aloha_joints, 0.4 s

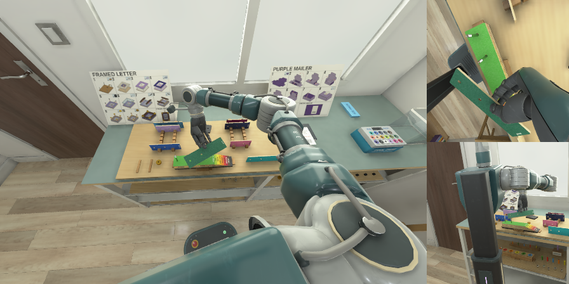R joints 70 26 -84 70 97 -104 28, 454 -89 930, -91 -16 -38, 33 23 -91, 0, tips 15 40 124, 20 56 125, 4 53 125, -13 50 121, -27 51 109. Torso joints 757. Base. Head -18 56. Camera 122 -25 1466, 53 -17 -83, -31 -95 0
[1.225, 0.460, -1.468, 1.220, 1.687, -1.810, 0.495, 0.00, 0.015, 0.040, 0.124, 0.020, 0.056, 0.125, 0.004, 0.053, 0.125, -0.013, 0.050, 0.121, -0.027, 0.051, 0.109, 0.757, 0.000, 0.000, 0.000, -0.319, 0.977]

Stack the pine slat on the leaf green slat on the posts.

[1.168, 0.386, -1.411, 0.976, 1.857, -1.796, 0.717, 0.00, 0.014, 0.054, 0.119, 0.020, 0.048, 0.122, 0.004, 0.048, 0.123, -0.013, 0.048, 0.120, -0.028, 0.052, 0.109, 0.757, 0.000, 0.000, 0.000, -0.318, 0.977]
